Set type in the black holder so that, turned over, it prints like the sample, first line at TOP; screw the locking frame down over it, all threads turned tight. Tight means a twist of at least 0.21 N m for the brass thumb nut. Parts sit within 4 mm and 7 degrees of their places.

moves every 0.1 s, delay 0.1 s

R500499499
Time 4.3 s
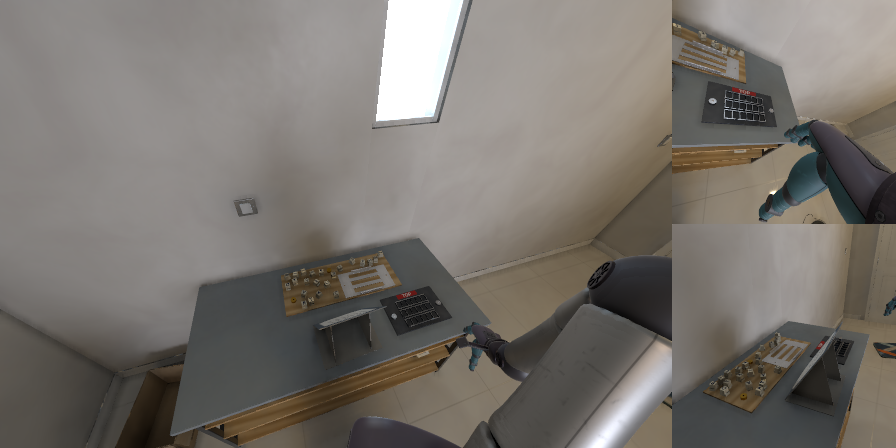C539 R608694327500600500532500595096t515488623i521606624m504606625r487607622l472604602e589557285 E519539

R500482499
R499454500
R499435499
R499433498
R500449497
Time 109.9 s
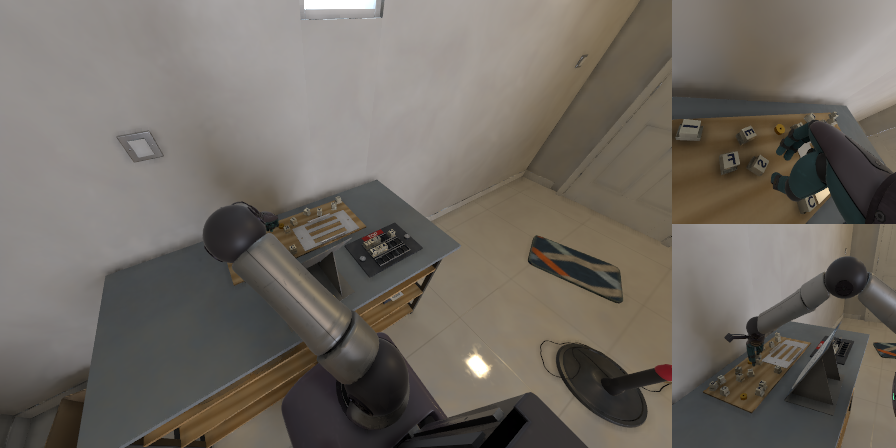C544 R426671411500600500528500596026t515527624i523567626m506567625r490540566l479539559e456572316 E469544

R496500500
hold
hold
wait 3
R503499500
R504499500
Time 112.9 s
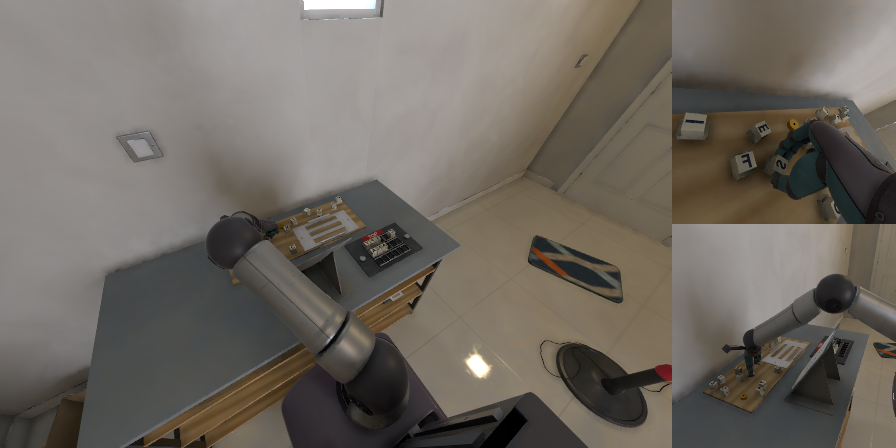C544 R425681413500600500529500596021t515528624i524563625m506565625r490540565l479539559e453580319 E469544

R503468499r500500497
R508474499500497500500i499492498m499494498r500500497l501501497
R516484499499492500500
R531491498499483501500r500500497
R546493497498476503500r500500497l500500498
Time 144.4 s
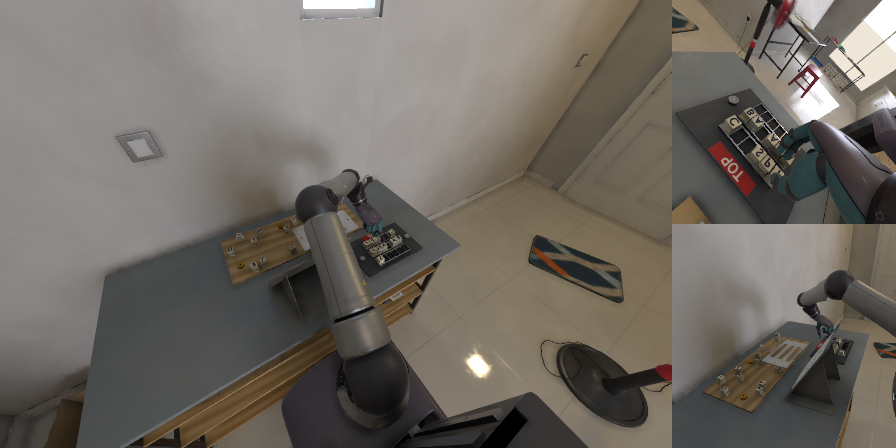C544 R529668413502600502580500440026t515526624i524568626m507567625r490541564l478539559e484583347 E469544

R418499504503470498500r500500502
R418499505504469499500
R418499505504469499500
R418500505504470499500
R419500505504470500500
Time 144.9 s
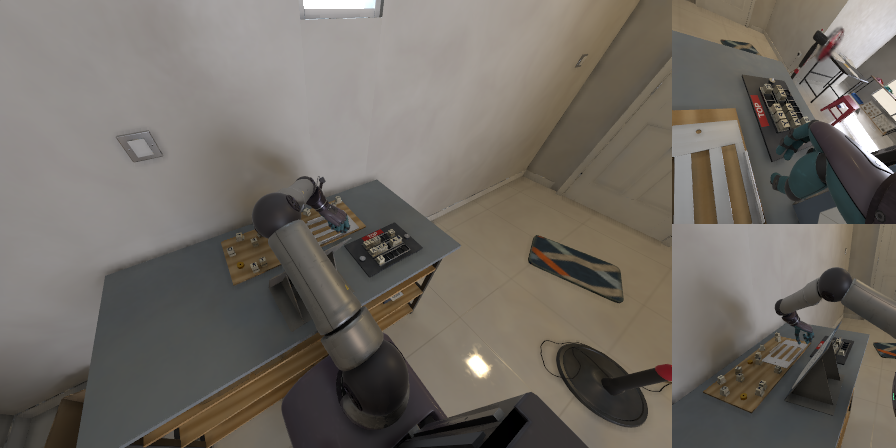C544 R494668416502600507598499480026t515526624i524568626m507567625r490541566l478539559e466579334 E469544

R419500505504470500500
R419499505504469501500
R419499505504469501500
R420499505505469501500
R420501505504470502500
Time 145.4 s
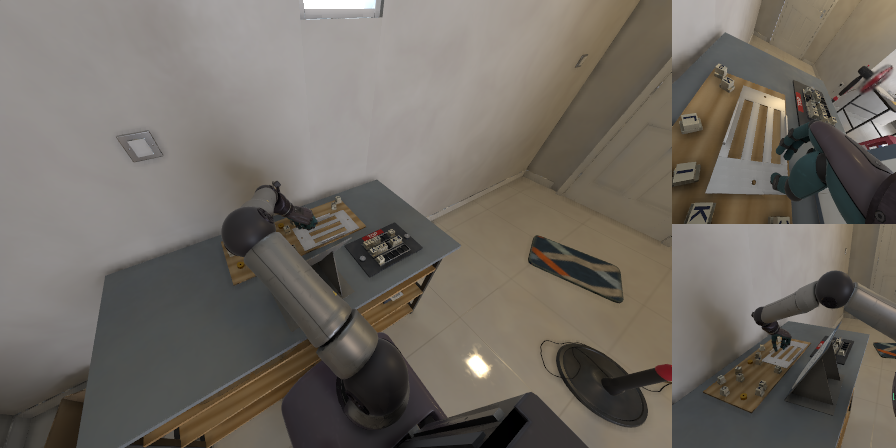C544 R460668418497599513597500524026t515526624i524568626m507567625r490541566l478539559e456580324 E469544

R420502506504470502500
R421504506504470502500
R425504506504471502500
R434506504503475503500
R447505504502479503500
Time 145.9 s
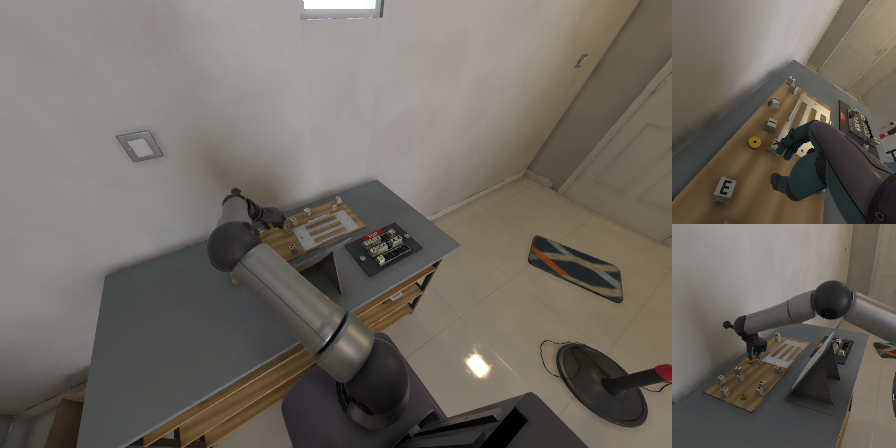C544 R427670421489598515578499562026t515526624i524568626m507567625r490541566l478539559e451586321 E469544

R464504503501486502500
R479502502501491502500
R491501501501496501500
hold
hold
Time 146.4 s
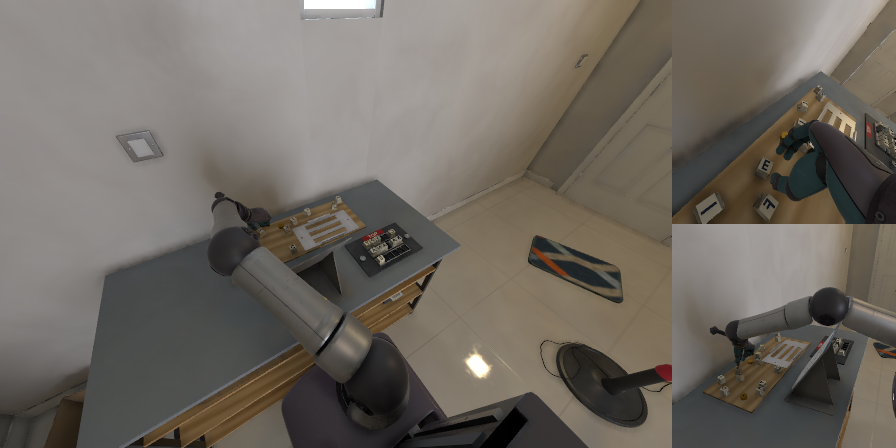C544 R417671422485598514569500572026t515526624i524568626m507567625r490541566l478539559e449589321 E469544

hold
hold
hold
hold
R503499500
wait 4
R500502503t500498500i499501500m500502500
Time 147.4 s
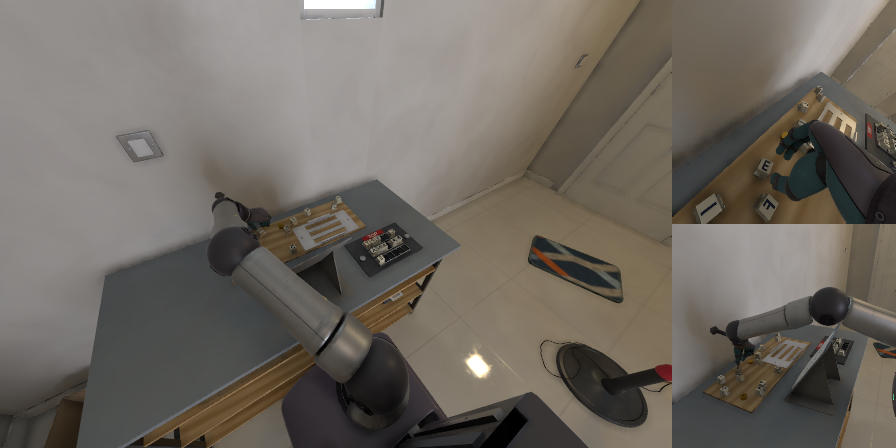C544 R417671422485598515569500572026t515526624i524568626m507567625r490541566l478539559e450588321 E469544

R498506506
R497513509
R496518509i500501500
R498521506
R500521503
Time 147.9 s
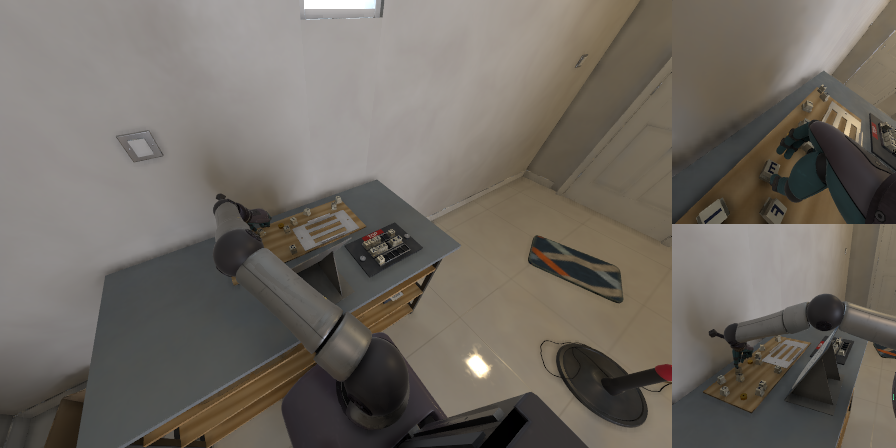C544 R416677425485598514569500572030t515524624i523569626m507569625r490541566l478539559e450595325 E469544

R501517501
R501513500
hold
hold
hold
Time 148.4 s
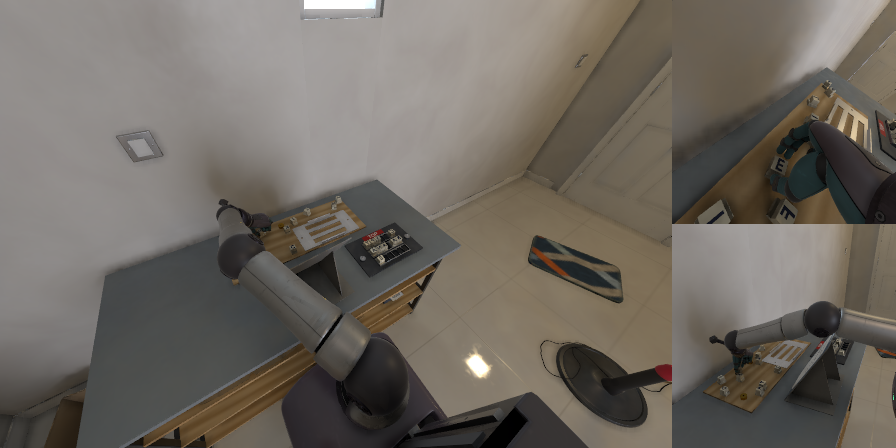C544 R415682425485598515569500572030t515525624i523569626m507569625r490541566l478539559e449599326 E469544

hold
R501500499t500505500i500494500m500495500
hold
R501501499t500505500i500494500m500495500
Rt500504500i500494500m500495500
R502500500t500499500i500498500m500495500
R502498500t500502499i500497499m500499499
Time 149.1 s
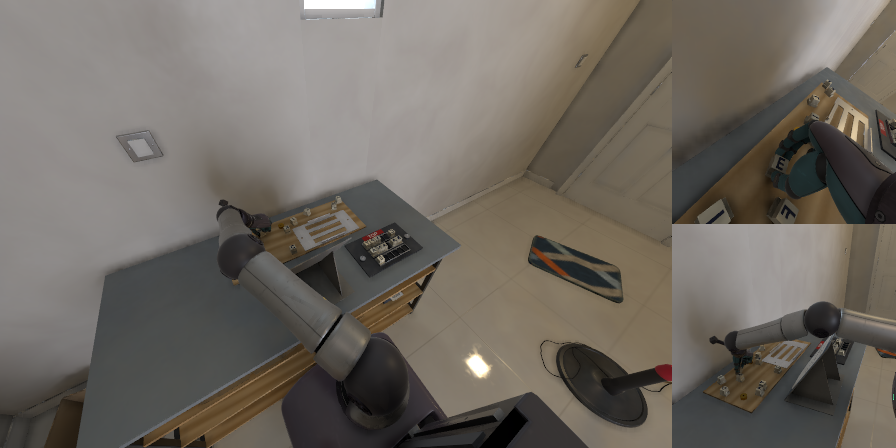C544 R415682425485598515569500572020t515529625i524563626m507563626r490541566l478539559e449599325 E469544

R501491500t501508497i499496498m499498498r500500499l501500499
R501482500t501514496i499495498m499497498r500500497l501500497
R501471500t501514496i499494498m499495498
R502466499500501500500r500500497
R507466498500503500500t501512497i499493498m500495498r500500497l501500498
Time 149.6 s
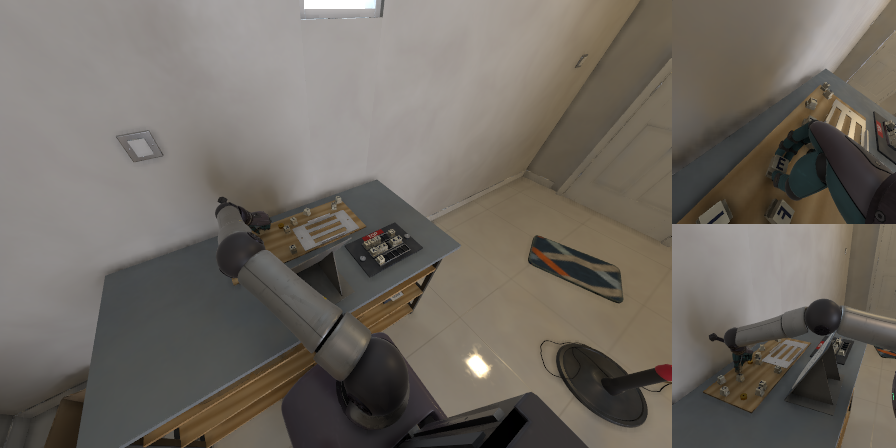C544 R416676425485598515569500572018t515530624i524562625m506563625r490541563l479539557e450594325 E469544

R515471495500506500500l501501498
R531479492500511500500r500500497l500501498
R546486487500517500500l500500498
R563493483500524500500r500501497l500500498
R574496480500529500500
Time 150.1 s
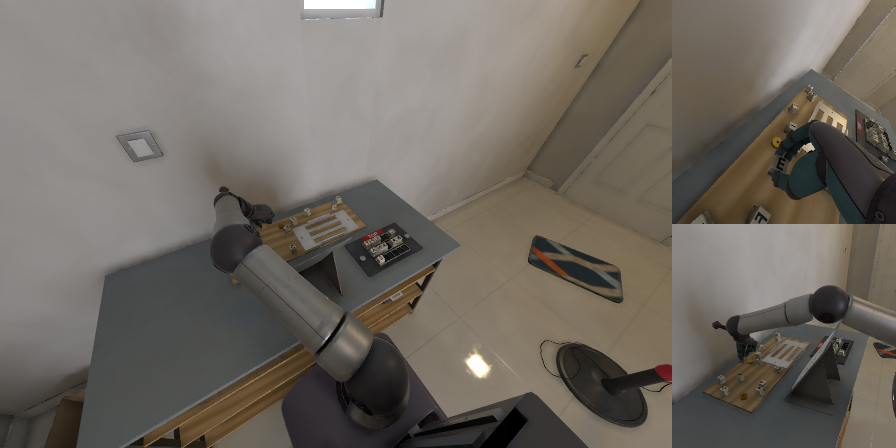C544 R426667423487598517579500562018t515530624i524562625m506563625r490540559l479540554e451584320 E469544

R582498478500532500500
R584499477500533500500r499501498l500501499e510480498
R585499477500534500500
R585499478499534500500
R585499478499534500500r500501499l500501499
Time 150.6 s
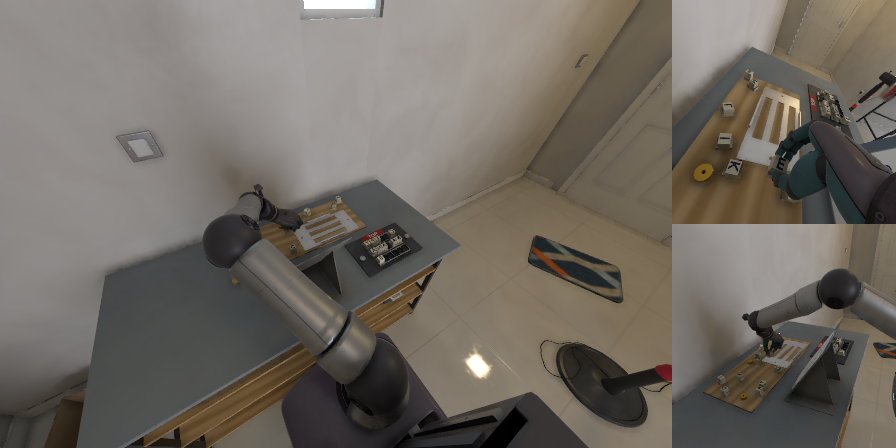C544 R460666414495598521598500520018t515530624i523562625m506563625r490542556l478541552e455575318 E469544

R585500478499533500500
R585499478500533499500
R585500477500533499500
R584499478500533499500
R584500478499533500500
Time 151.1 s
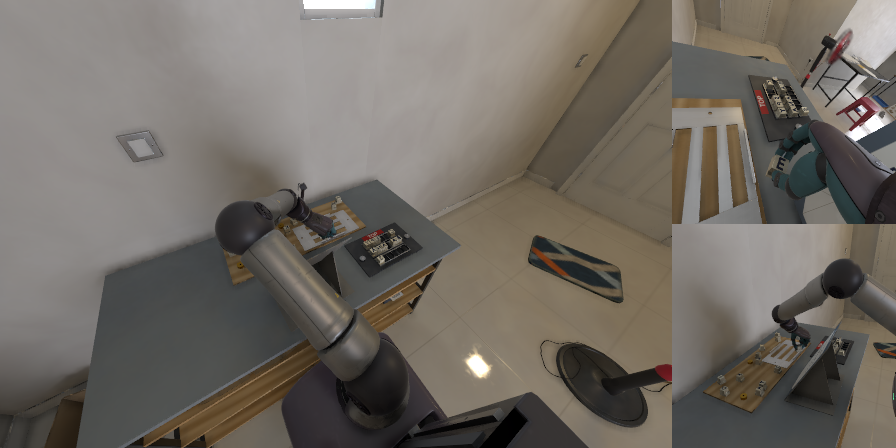C544 R495666405506598521596500472018t515530624i523562625m506563625r490543556l478542551e462572324 E469544

R584500478499533500500
R585502478500533500500
R583504478500533500500
R580505479500531500500
R570506482500527500500
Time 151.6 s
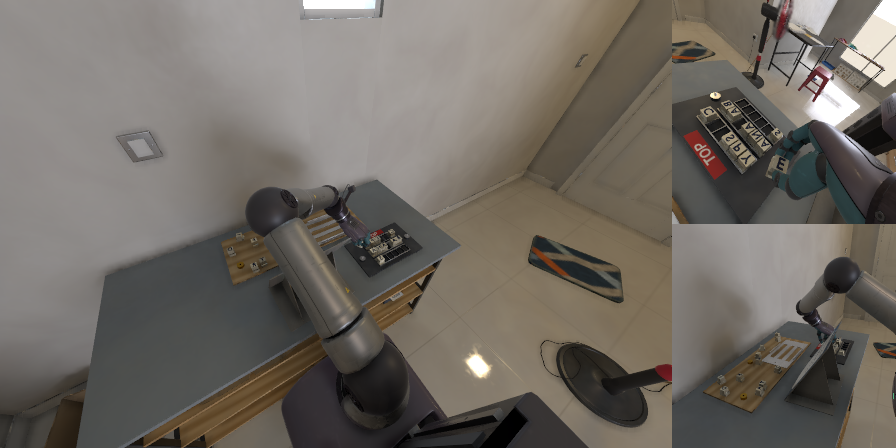C544 R530667395514598515572500431018t515530624i523562625m506563625r490543556l478542551e473573336 E469544

R557506485500522500500
R539505489500516500500
R524504493500510500500
R511505496
R504506498
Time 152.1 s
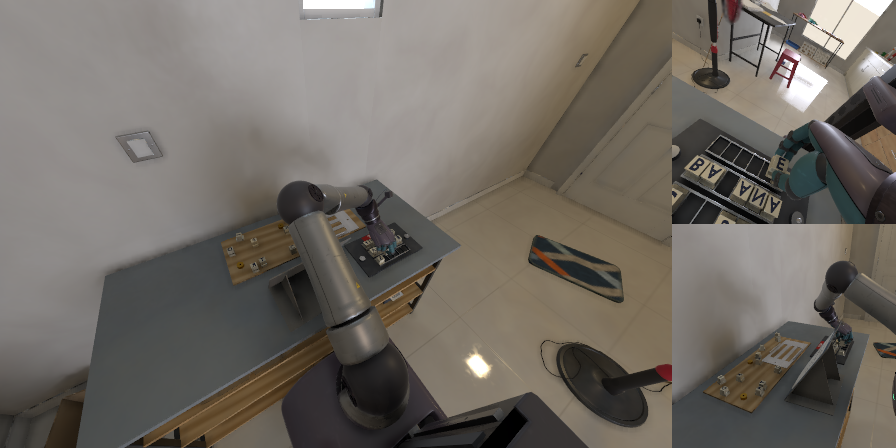C544 R550670390518598511551500414018t515530624i523562625m506563625r490543556l478542551e482577343 E469544

R501507499
R500506500
R500504500
R500503500
hold
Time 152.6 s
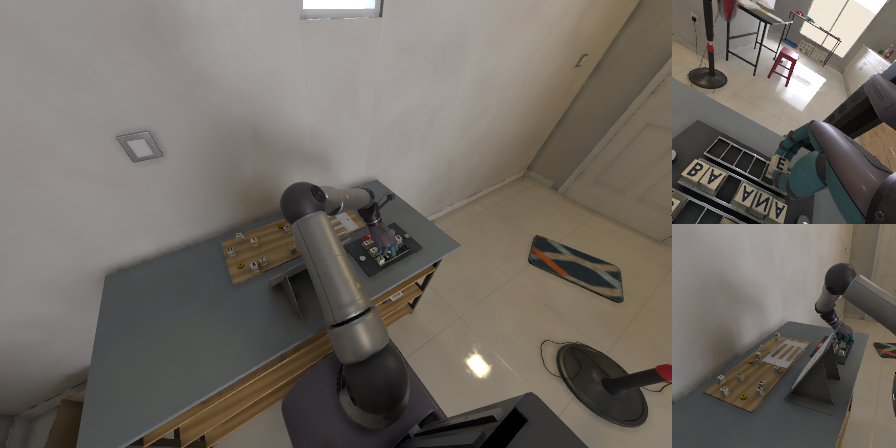C544 R550672390518598511551500414018t515530624i523562625m506563625r490543556l478542551e482578344 E469544

hold
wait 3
R500499499
R499499499
hold
hold
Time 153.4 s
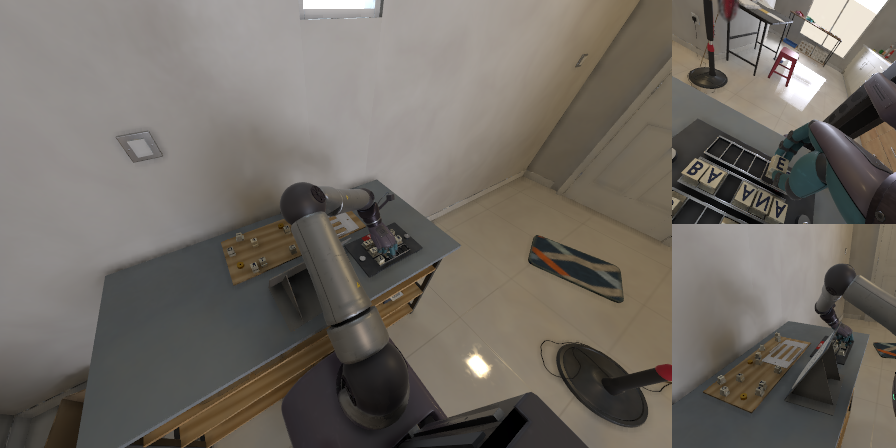C544 R550673390518598511551500414018t515530624i523562625m506563625r490543556l478542551e482578344 E469544

hold
R500504499500501499500
R499509498499502499500
R499513498499502499500
R500514499
R501513499500501499500
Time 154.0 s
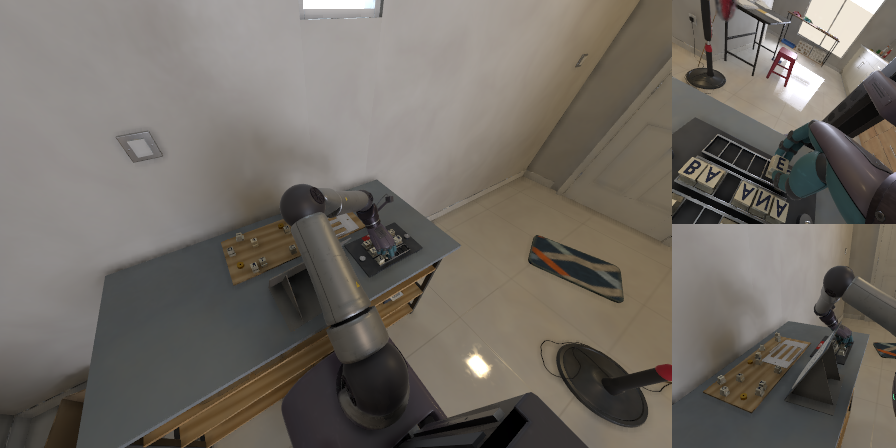C544 R550676390519598510549499413018t515530624i523562625m506563625r490543556l478542551e481581345 E469544

R500512499
R500510499
R500509499
R500508499
R500507499
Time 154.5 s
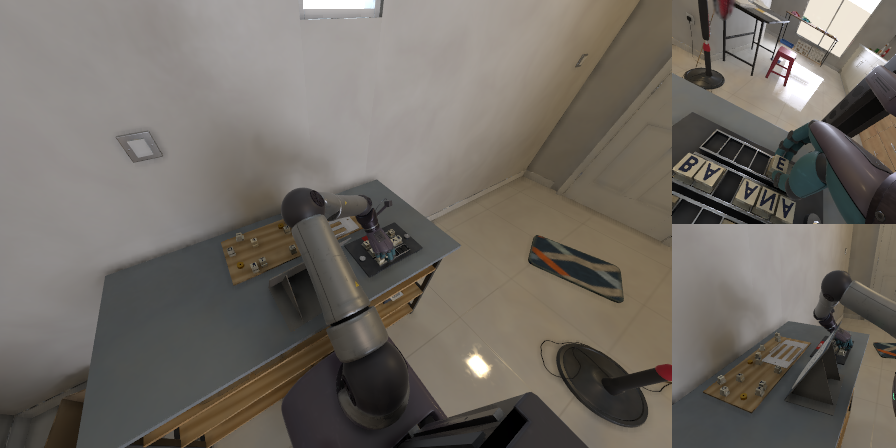C544 R550681390520598509549498413018t515530624i523562625m506563625r490543556l478542551e481584347 E469544

R500505499
hold
hold
R500500500t501509498i499494498m500496499
R500498500t500503500i500498500m500499500
R500494500t500499500i500501500m500501500
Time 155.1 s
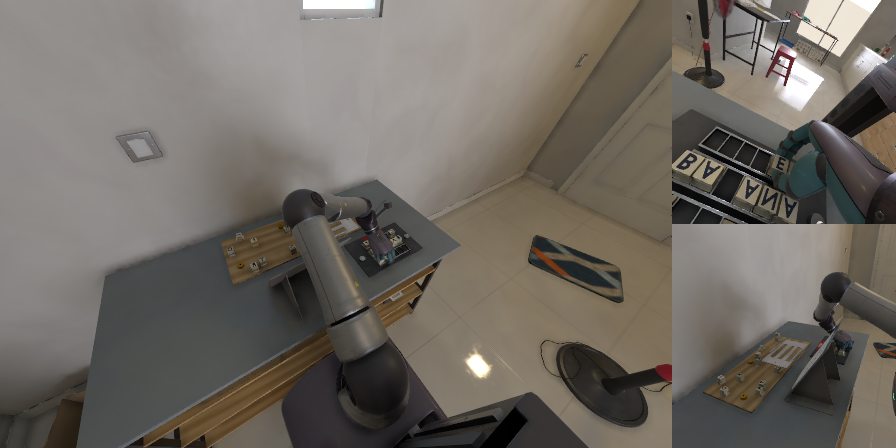C544 R550682390520598509549498413018t515530624i524562626m506563625r490543556l478542551e481585347 E469544

R500488499t500497500i500503500m500503500
R501477499
R500468499
R495466501500497501500i500503500m500501500r500498502l500499501
R487471503500493501500i500502500m500501500r500498506l501498505
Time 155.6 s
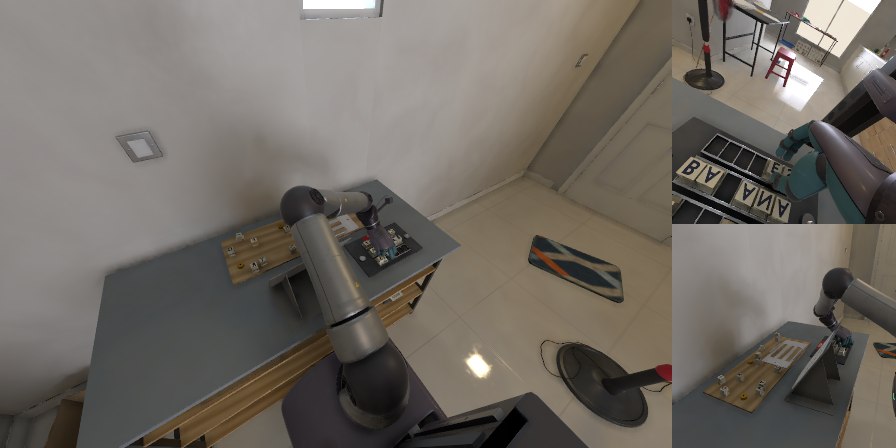C544 R549673390520598510549499413024t515527624i524566626m506566625r490542556l478542551e481579344 E469544

R472481506499485501500r500500505l500499504
R456490510499477501500r500499504l500499503
R440496515498468502500r500500502l501498503e472485471
R428499517498462502500r500500502e470486468
R422499519498458502500r500500502l501499503
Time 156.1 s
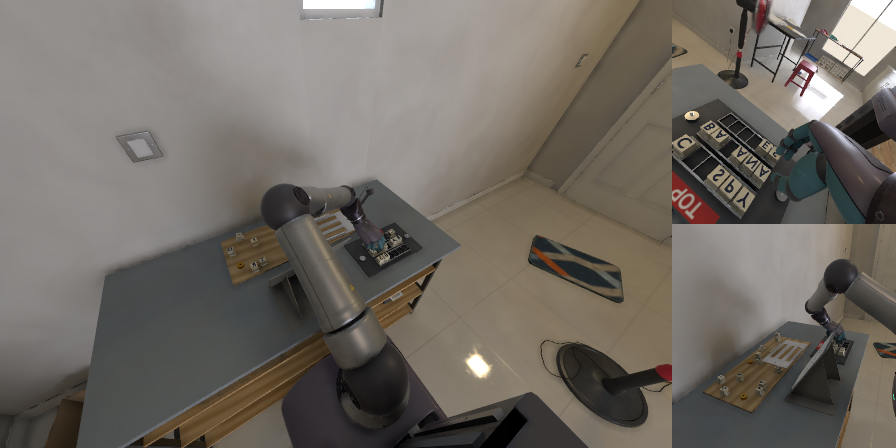C544 R530668395513598514576499435025t515527624i524567626m506567625r490541562l479538557e472573334 E469544

R419499519498457502500r500500502
R419499519497457501500r500500502
R420499519497457501500r500500502l500501501
R420500518497457501500
R420500517497457501500
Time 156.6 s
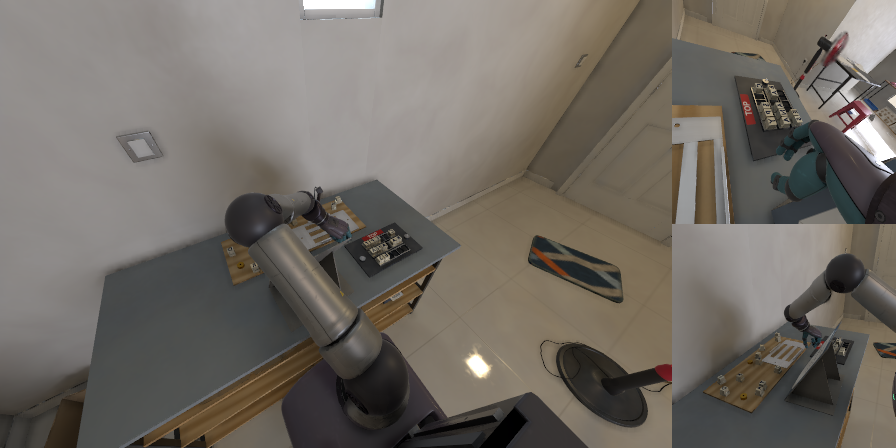C544 R496668404502599514600499492025t515527624i524567626m506567625r490541565l479539559e462569322 E469544

R420500516497457500500
R421499516497457500500
R421499515497456500500
R421499514498456499500
R422499513498456499500
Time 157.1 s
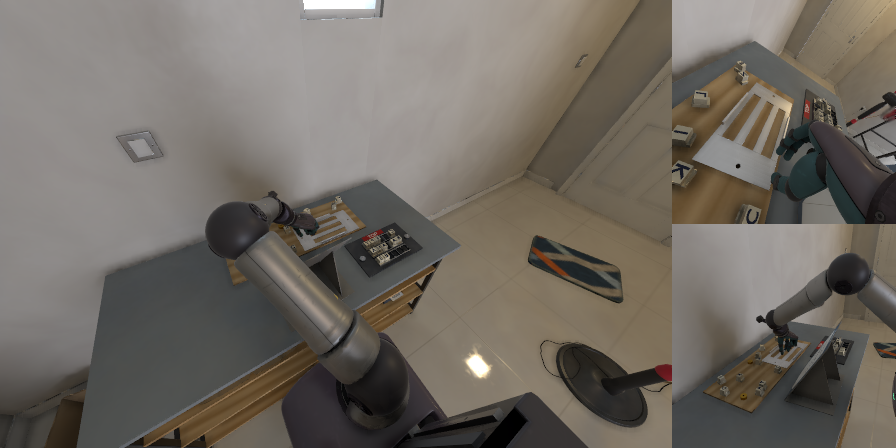C544 R462668410496600508585499553025t515527624i524567626m506567625r490541566l479539559e458569316 E469544

R422499512498457498500
R422499511498457498500
R423499510498457498500
R423500509499457498500
R424501509499457498500
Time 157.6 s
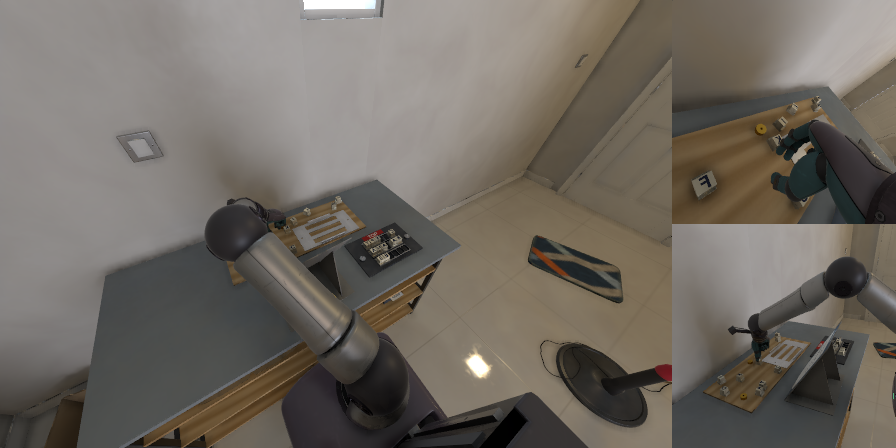C544 R429668415497600502537500593025t515527624i524567626m506567625r490541566l479539559e458572318 E469544

R425503508499458498500
R428504507500459498500
R437504506500464499500
R449504505500470499500
R467504504500480500500
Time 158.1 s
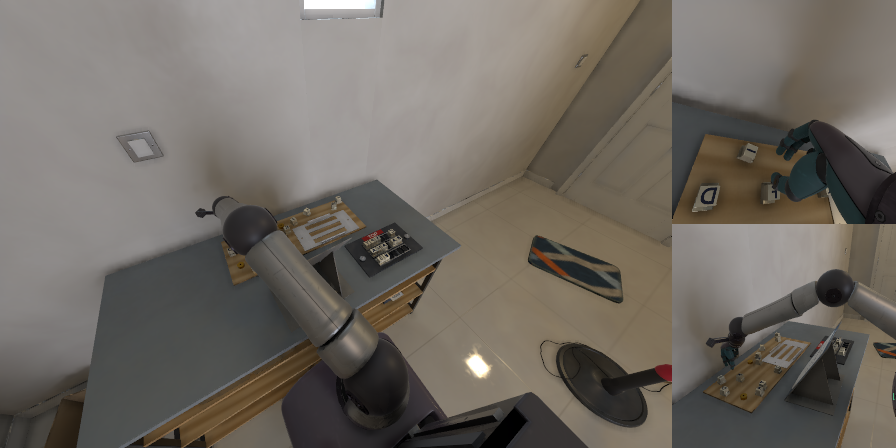C544 R399670417500600500481500598025t515527624i524567626m506567625r490541566l479539559e459581328 E469544

R481503503500488500500
hold
R498500500
hold
hold
hold
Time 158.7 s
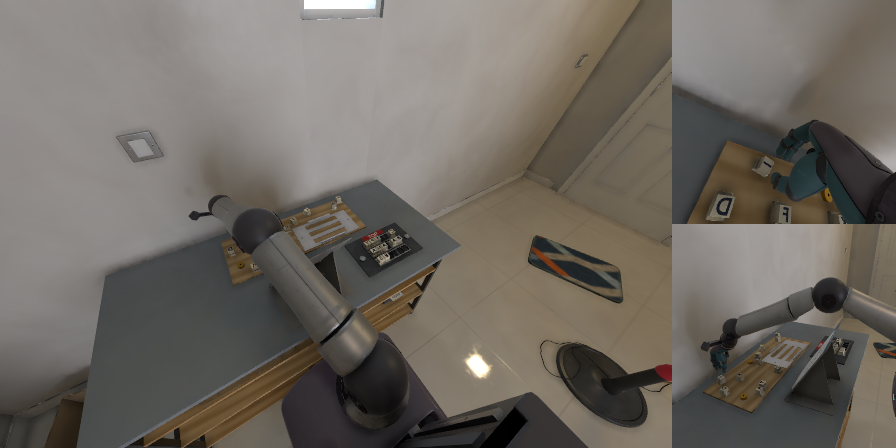C544 R394671418500600500471500596025t515527624i524567626m506567625r490541566l479539559e459585331 E469544

hold
hold
R502499500
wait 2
R500508501t500496500i500504500m500504500
R497517502
R496526503
R497527503500499501500
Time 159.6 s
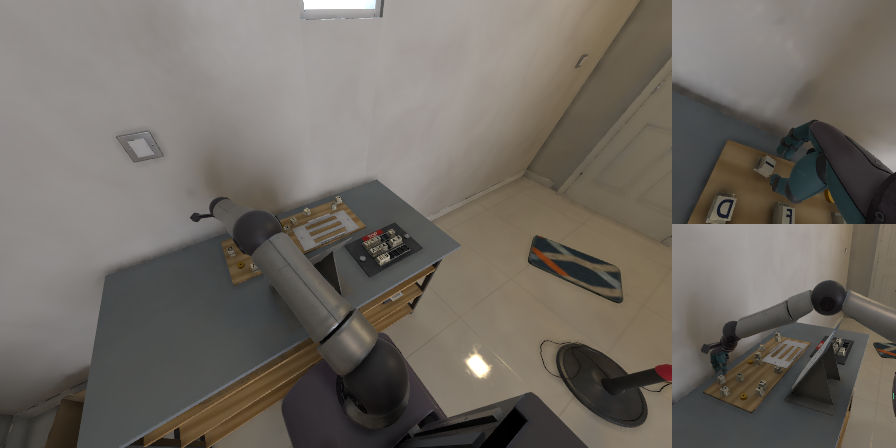C544 R393676419500600500471500596033t515523624i524571626m506571625r490541566l479539559e458589332 E469544

R499522501
R500515501
hold
hold
hold
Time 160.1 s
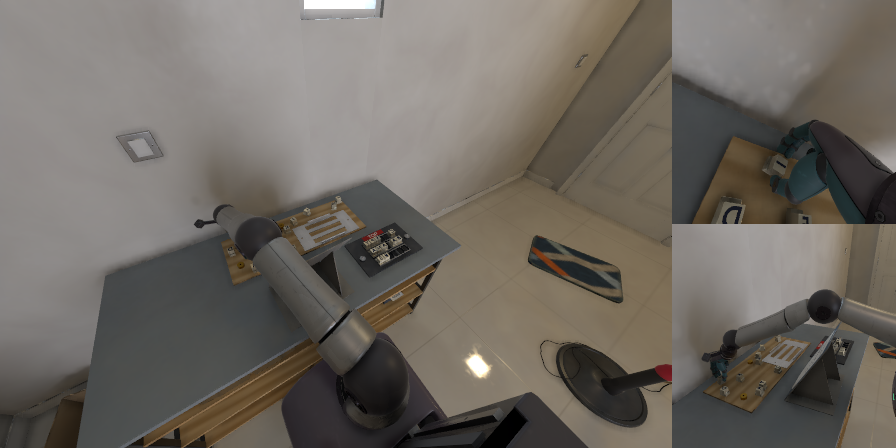C544 R393682419500600500471500596033t515523624i524571626m506571625r490541566l479539559e458593333 E469544

hold
R502500499t500505500i500494500m500495500
hold
R501500499i500494500m500495500
R501500500t500504500i500494500m500495500
Ri500494500m500495500
R501498500t500499500i500499499m500495500
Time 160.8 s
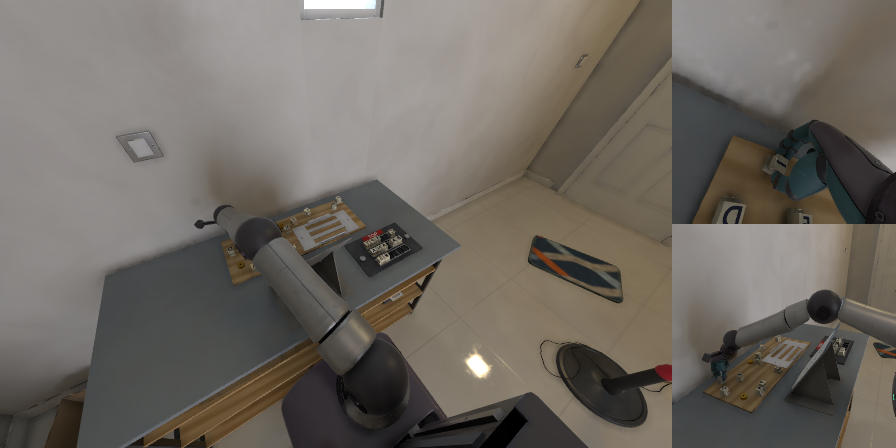C544 R393682419500600500470500596022t515527624i524564626m506564625r490541566l479539559e457593333 E469544

R501491499t501504499i500498499m500499499
R501482499t501510497i499496498m500498498r500500498l500500498
R501471499t501515496i499494498m500497497r500500497l501500497
R503466499t501513497m499495498
R507466500500502500500i499493498r500500497l501501497e509481499
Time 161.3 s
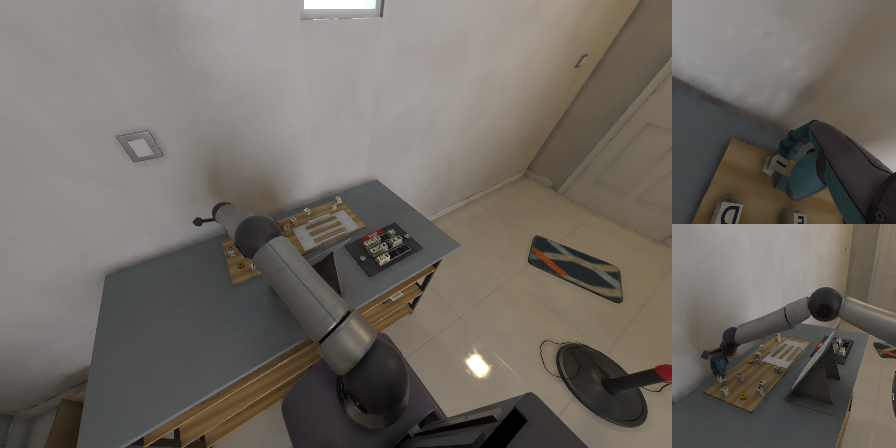C544 R393677419500600500470500596020t515529624i524563625m507564625r490541563l479539557e459589332 E469544

R515472499500504500500r500500497
R529482499500507500500l500500498
R543489497500509500500m500495498r500500497l500500498
R559495497500513500500
R570497496500516500500r500501497l500501498
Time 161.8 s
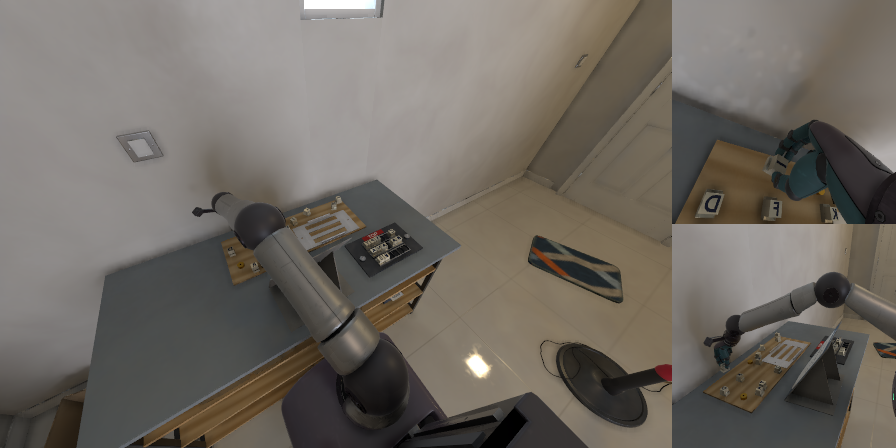C544 R402668419500600500478500598020t515529624i524563625m506563625r490540559l479540554e463577329 E469544

R577499496500518500500
R579499495500518500500
R580499495500518499500r499501499l500501499
R580499494500518499500
R580499494500518499500
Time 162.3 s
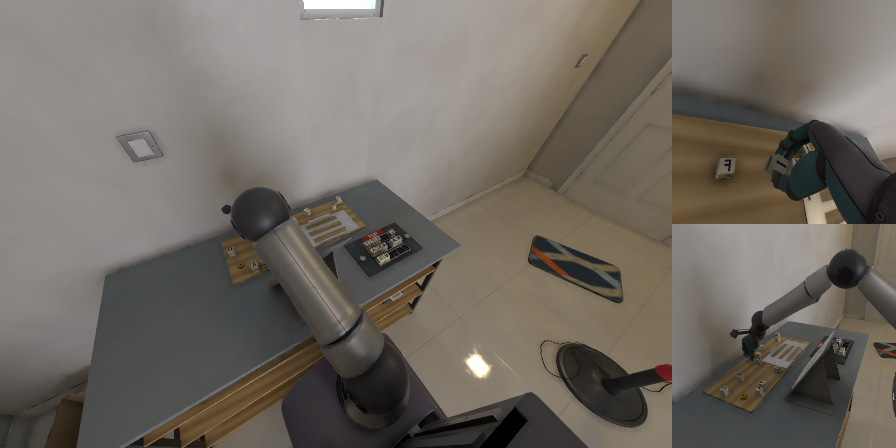C544 R434668417499600500504500600020t515529624i524563625m506563625r490542557l478541552e468564323 E469544

R581499493500519500500r500501499l500501499
R581499492500519500500
R581499491499519500500
R581499490499518500500
R582500489499518499500
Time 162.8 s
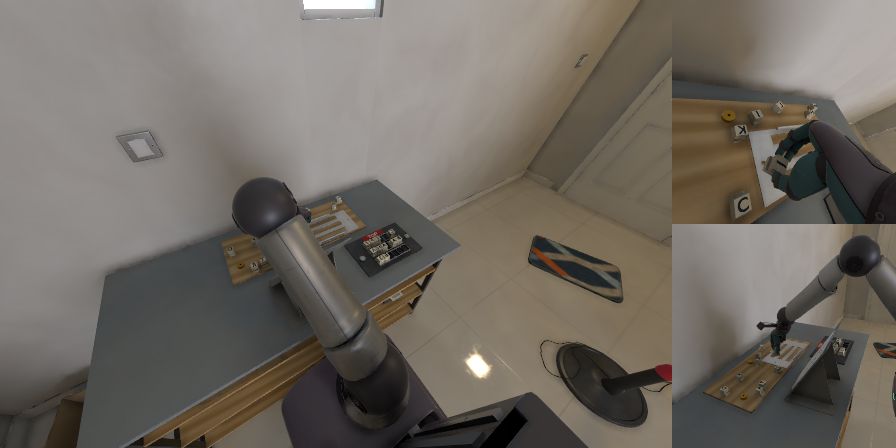C544 R467667414499600500530500595020t515529624i524563625m506563625r490543556l478542551e473558320 E469544

R581500488500518499500
R581499488500518499500
R581499487500518500500
R582499486500518500500
R583500485500518500500
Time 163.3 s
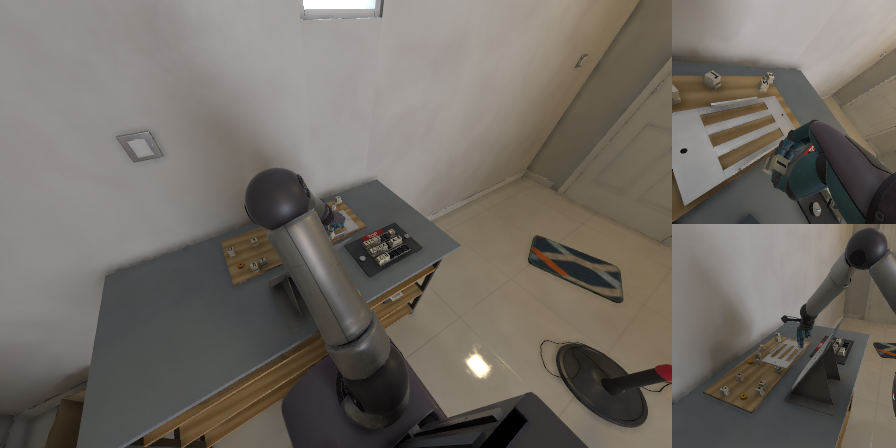C544 R501667409500600500554500584020t515529624i524563625m506563625r490543556l478542551e480555321 E469544

R583499484500518500500e525496512
R583500483500518499500e527497514
R583501483500518499500e528499515
R581502483500518499500e528501517
R578503484500518500500e529503518
